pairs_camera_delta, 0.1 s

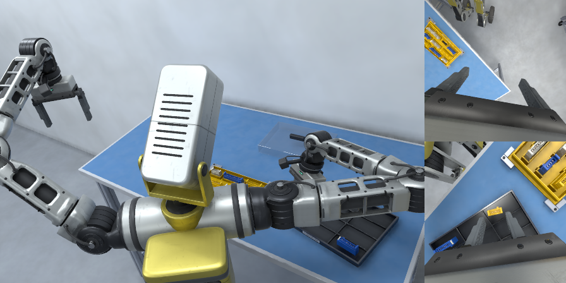R 265 183 1145, -16 87 47, -36 -49 79, 45. L -412 -64 1062, 17 80 57, -99 15 8, 110. Base. Camera 927, -17 -80 -57

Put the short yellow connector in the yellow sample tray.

R: position x=+0 y=+3 z=+2 rotation rx=+0.0 ry=-0.2 rz=-0.1 | L: position x=+0 y=+0 z=+0 | base forward=+0 left=+0 turn_left=+0.0
